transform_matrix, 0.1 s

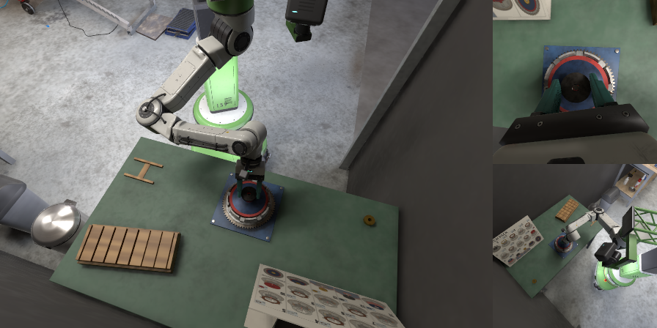R 766 -49 120, 45 -15 -88, -32 -95 0, 54. Base. Camera 1136 -158 970, -49 13 -86, 24 97 1
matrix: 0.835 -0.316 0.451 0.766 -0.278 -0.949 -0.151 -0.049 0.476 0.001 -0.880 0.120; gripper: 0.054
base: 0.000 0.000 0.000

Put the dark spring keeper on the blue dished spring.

matrix: 0.834 -0.317 0.451 0.765 -0.278 -0.949 -0.151 -0.048 0.476 0.001 -0.880 0.109; gripper: 0.044
